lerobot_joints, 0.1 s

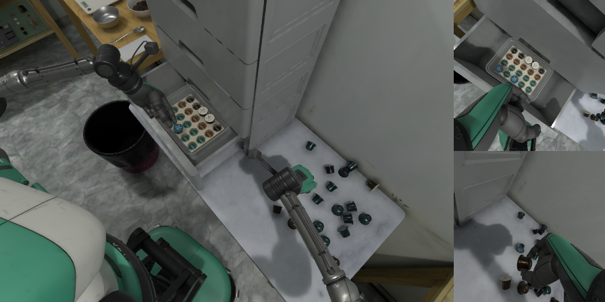R joints 92 56 -95 114 51 -77 76, 514 -205 127, -11 -4 -99, 97 -24 -10, 12, tips 15 28 124, 15 66 125, 7 45 62, -10 42 57, -22 41 52. L joints 90 73 -77 118 99 -74 102, 444 170 239, -20 -78 -59, -53 -42 73, 32, tips 15 -14 124, 15 -79 126, 6 -43 74, -10 -40 66, -22 -39 59. Torso joints 235. Base. Camera 235 -205 850, 33 28 -90, 60 -80 -3
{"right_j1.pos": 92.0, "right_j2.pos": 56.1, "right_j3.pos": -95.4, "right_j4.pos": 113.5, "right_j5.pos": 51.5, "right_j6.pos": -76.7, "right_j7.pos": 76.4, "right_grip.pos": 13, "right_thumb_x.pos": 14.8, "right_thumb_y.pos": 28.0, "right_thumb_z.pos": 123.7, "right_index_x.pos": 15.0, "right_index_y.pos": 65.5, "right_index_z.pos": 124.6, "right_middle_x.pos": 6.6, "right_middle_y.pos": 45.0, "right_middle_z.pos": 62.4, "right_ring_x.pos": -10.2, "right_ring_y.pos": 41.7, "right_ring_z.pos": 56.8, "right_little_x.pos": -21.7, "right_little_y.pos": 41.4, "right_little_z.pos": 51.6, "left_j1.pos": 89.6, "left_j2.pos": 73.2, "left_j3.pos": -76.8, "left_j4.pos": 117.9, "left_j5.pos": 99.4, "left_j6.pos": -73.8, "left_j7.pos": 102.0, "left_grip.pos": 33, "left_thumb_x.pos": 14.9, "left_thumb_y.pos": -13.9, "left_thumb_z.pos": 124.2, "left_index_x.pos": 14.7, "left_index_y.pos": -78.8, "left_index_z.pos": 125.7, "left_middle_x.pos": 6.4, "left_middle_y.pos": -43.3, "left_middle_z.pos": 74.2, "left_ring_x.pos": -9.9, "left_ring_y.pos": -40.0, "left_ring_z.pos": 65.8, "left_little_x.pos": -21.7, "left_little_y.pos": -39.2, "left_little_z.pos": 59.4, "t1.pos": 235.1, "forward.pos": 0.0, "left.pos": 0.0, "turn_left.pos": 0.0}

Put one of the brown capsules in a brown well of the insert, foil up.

{"right_j1.pos": 92.0, "right_j2.pos": 57.7, "right_j3.pos": -92.4, "right_j4.pos": 117.2, "right_j5.pos": 56.1, "right_j6.pos": -72.9, "right_j7.pos": 80.7, "right_grip.pos": 0, "right_thumb_x.pos": 15.9, "right_thumb_y.pos": 37.8, "right_thumb_z.pos": 121.0, "right_index_x.pos": 16.4, "right_index_y.pos": 56.4, "right_index_z.pos": 122.1, "right_middle_x.pos": 6.6, "right_middle_y.pos": 45.0, "right_middle_z.pos": 62.3, "right_ring_x.pos": -10.5, "right_ring_y.pos": 41.8, "right_ring_z.pos": 56.7, "right_little_x.pos": -21.4, "right_little_y.pos": 41.8, "right_little_z.pos": 51.1, "left_j1.pos": 88.4, "left_j2.pos": 73.4, "left_j3.pos": -76.6, "left_j4.pos": 117.9, "left_j5.pos": 102.6, "left_j6.pos": -70.9, "left_j7.pos": 105.4, "left_grip.pos": 33, "left_thumb_x.pos": 15.0, "left_thumb_y.pos": -13.9, "left_thumb_z.pos": 124.9, "left_index_x.pos": 14.8, "left_index_y.pos": -79.0, "left_index_z.pos": 125.7, "left_middle_x.pos": 6.4, "left_middle_y.pos": -43.3, "left_middle_z.pos": 74.3, "left_ring_x.pos": -9.9, "left_ring_y.pos": -40.0, "left_ring_z.pos": 66.0, "left_little_x.pos": -21.4, "left_little_y.pos": -39.0, "left_little_z.pos": 59.5, "t1.pos": 234.4, "forward.pos": 0.2, "left.pos": 0.2, "turn_left.pos": 0.0}
